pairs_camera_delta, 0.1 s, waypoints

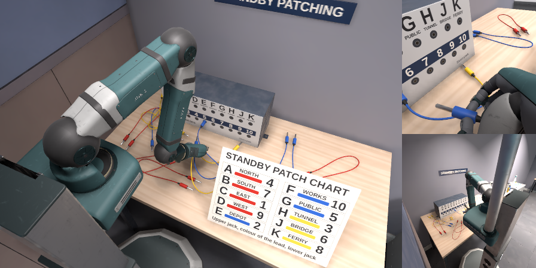R -22 52 1108, -8 -7 99, 98 17 9, 2, tips 17 35 105, 18 58 109, 6 46 62. Base. Camera 963, -5 -65 -76

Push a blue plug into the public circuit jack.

position x=+22 y=-25 z=-13 rotation rx=+0.0 ry=-0.9 rz=+7.4 grip=-2 thumb thumb_x=+2 thumb_y=+17 thumb_z=-9 index index_x=+4 index_y=-18 index_z=-12 middle middle_x=+0 middle_y=+0 middle_z=+0 | base forward=+0 left=+0 turn_left=+0.0
